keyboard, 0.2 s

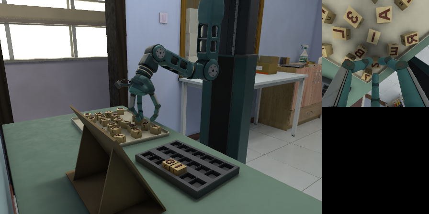R -70 279 866, 0 100 0, 70 0 71, 31, tips 0 -16 152, 14 8 152, -34 20 152. Base. Camera 332, 0 27 96, 100 -1 0

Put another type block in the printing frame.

> a1 f6 x1
